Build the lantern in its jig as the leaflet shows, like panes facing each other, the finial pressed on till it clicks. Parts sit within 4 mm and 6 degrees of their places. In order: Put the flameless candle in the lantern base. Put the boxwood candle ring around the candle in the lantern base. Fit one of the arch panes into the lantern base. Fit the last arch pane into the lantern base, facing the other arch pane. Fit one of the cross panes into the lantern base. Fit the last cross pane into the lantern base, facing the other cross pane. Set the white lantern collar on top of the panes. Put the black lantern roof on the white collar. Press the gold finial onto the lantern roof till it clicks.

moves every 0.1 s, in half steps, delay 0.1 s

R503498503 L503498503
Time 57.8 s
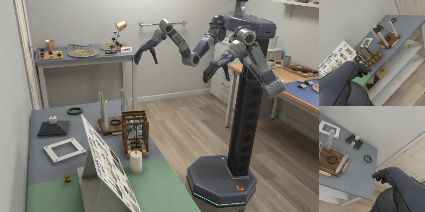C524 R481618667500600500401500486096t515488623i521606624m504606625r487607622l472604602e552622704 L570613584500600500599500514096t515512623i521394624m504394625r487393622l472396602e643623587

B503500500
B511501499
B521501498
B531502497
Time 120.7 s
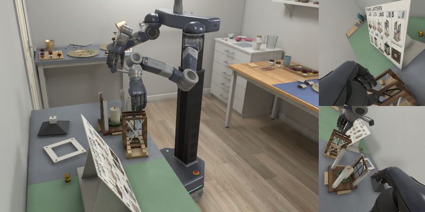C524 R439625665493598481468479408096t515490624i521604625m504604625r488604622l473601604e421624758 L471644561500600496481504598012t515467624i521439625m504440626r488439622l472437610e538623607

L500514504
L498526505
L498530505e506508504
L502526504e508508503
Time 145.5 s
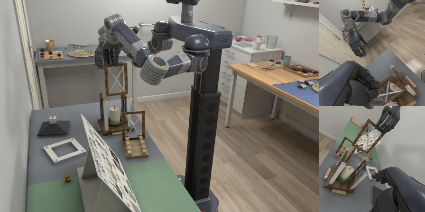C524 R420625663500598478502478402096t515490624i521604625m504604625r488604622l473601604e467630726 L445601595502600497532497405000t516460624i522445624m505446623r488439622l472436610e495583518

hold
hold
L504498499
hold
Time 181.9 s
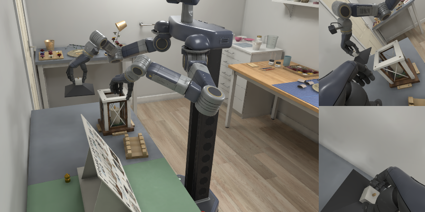C524 R401624604498600498405497469029t516524625i521569628m504568628r488581622l473582609e433612682 L460625558487598517564521426044t515483624i521423625m504424625r487423621l472421609e549607504

R611486517500494497500e498492507
R611490517500494497500e491466515
R609498515499494498500e490448516
R605506516499494498500e490440516
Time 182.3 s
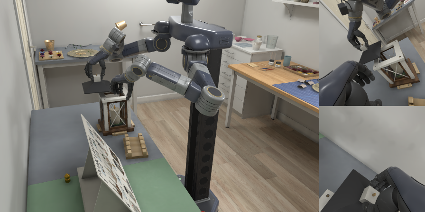C524 R425622607497600497406497465029t516524625i521569628m504568628r488581622l473582609e432606685 L460625558487598517564521426044t515483624i521423625m504424625r487423621l472421609e549607504

R581520512500494497500e493454511
R550530508e497472510
R525520506e499486506
R510506503
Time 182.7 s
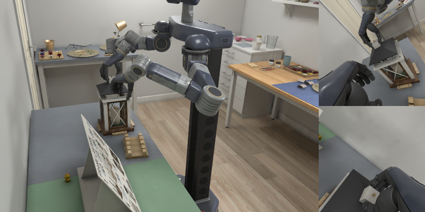C524 R439626609498600497407497462029t516524625i521569628m504568628r488581622l473582609e431599687 L460625558487598517564521426044t515483624i521423625m504424625r487423621l472421609e549607504

hold
hold
R502508503e501498507
R502518503499498498500e502496516
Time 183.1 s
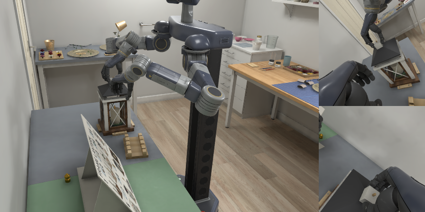C524 R440627609498600497407498462029t516524625i521569628m504568628r488581622l473582609e431599688 L460625558487598517564521426044t515483624i521423625m504424625r487423621l472421609e549607504

R501520502e502494516
R502516503e502492509
R502508503e501494504
hold
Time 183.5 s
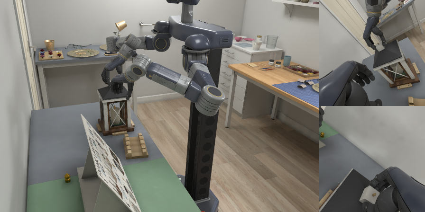C524 R440631609499600497408498461029t516524625i521569628m504568628r488581622l473582609e431597690 L460625558487598517564521426044t515483624i521423625m504424625r487423621l472421609e549607504

hold
R501500502t499501500i500497500m500496499 L502474503
Rt501500500i500499500m500499500 L502450503
Rt500499500i500502500m500502500r500502500l500502500 L500446503499500498500
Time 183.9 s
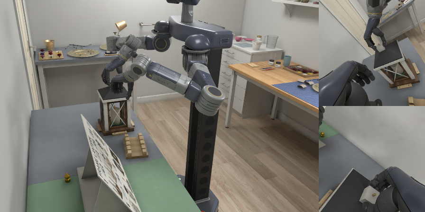C524 R440631609499600497408498461030t516523625i521569629m503568628r488581622l473582609e431597690 L460621558487598517564521426044t515483624i521423625m504424625r487423621l472421609e548604503

R502498503t500498500i500503500m500503500r500503500l500503500 L500454503
R502484503t500497499i500504499m500504499r500505500l500503500 L502472503
R501464502t499493500i499508498m500509499r500508500l500507500e497460500
R501444502t499488500i499513497m501511498r500512500l500509499e498426504 Le496500501
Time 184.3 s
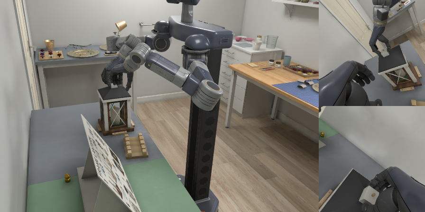C524 R440629609499600497408498461036t516520624i521572628m503572628r488585622l473585609e431593690 L460613558487598516564521426044t515483624i521423625m504424625r487423621l472421609e546601502

R502432503t499492500i500509498m501508498r500507500l500505499e503414507 Le502496499
R502436503t499498500i500503499m500503499r500501500e507430505
R502450503t500503500m500500499r500496500l500498501e507452505
R501472502i500498500r500494500l500496501e504474502
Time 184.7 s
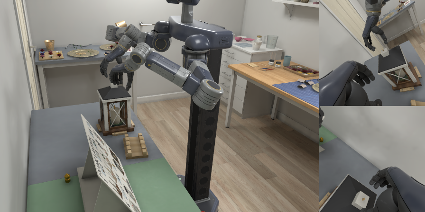C524 R440616609499600497408498461054t515512625i521581626m504581626r488592622l473592608e432578691 L460613558487598516564521426044t515483624i521423625m504424625r487423621l472421609e546600502

Rm500499500r500494500l499497501e501492502
Rm500499500r500493500l499496500
Rr500493500l500496500
Rr500494500l500496500
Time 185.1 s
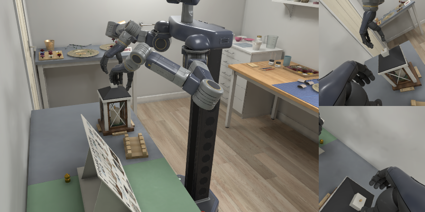C524 R440614609499600497408498461050t515514625i521580626m504580626r488584622l472587609e432577691 L460614558487598516564521426044t515483624i521423625m504424625r487423621l472421609e546600502

Rl501496500
Rl500497500 B500501503
B501505513
B501511528
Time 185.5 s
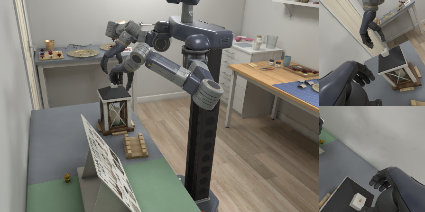C524 R440614608499600497408498461050t515515625i521580626m504579625r488580622l472582609e432577689 L460614557487598516564521426044t515483624i521423625m504424625r487423621l472421609e548600501

B501517542
B502522553
B502525562
B502527569
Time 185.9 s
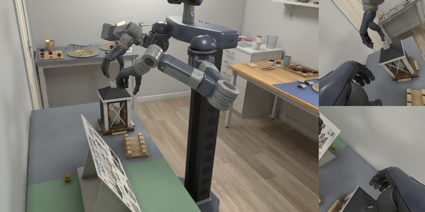C524 R447614587500600496414498448050t515515625i521580626m504579625r488580622l472582609e427577662 L474614539485598514574520436044t515483624i521423625m504424625r487423621l472421609e572600495

B501529572
B501529572
B501527568
L501498504 B502524563
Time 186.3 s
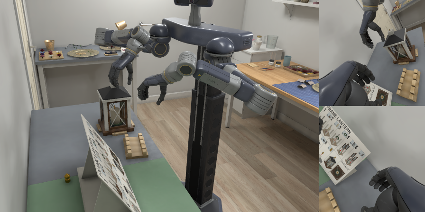C524 R464614555500600497428498431050t515515625i521580626m504579625r488580622l472582609e428577625 L501614514482598511586521453044t515483624i521423625m504424625r487423621l472421609e605600494

B502521554
B501517543
B501512529
B500506515
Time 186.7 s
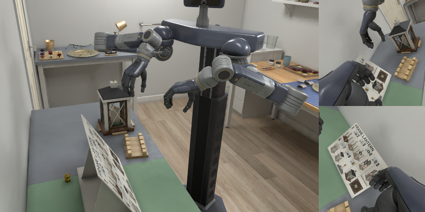C524 R479614536501600497439498421050t515515625i521580626m504579625r488580622l472582609e432577602 L522614501481598508592521467044t515483624i521423625m504424625r487423621l472421609e625600496

B501502508
B503504514
B507509528
B510514543
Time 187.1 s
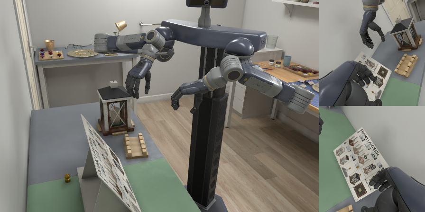C524 R482614532501600496442498418050t515515625i521580626m504579625r488580622l472582609e433577594 L526613499481598507593520471044t515483624i521423625m504424625r487423621l472421609e632600497

B513519555
B515522563
B516524569
B516524572
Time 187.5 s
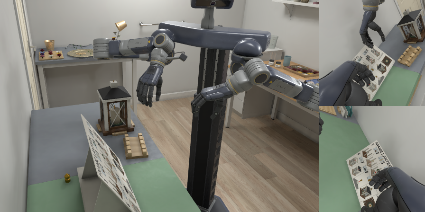C524 R501614509502600497458498409050t515515625i521580626m504579625r488580622l472582609e441577560 L550614484480598504597521488044t515483624i521423625m504424625r487423621l472421609e654600502

B515524571
B514522567
B513520561
B512517552
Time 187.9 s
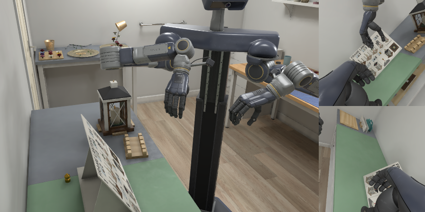C524 R527614489502600498478498403050t515515625i521580626m504579625r488580622l472582609e457577526 L580614474479598499597521509044t515483624i521423625m504424625r487423621l472421609e678600514

B510513540
B506509527
B503504512
hold
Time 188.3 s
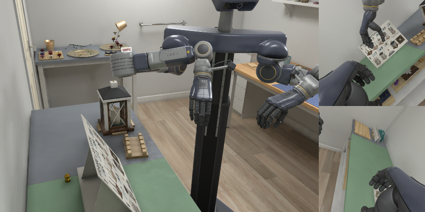C524 R542614479502600498489498401050t515515625i521580626m504579625r488580622l472582609e466577513 L597614471479598497596521519044t515483624i521423625m504424625r487423621l472421609e687600520

hold
hold
hold
hold
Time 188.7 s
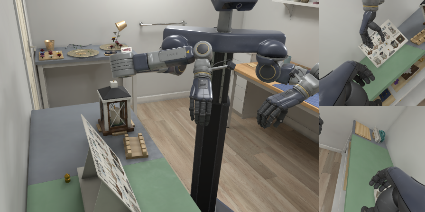C524 R541614480503600498488498401050t515515625i521580626m504579625r488580622l472582609e466577513 L595613472480598497596521519044t515483624i521423625m504424625r487423621l472421609e687600520

hold
hold
hold
hold
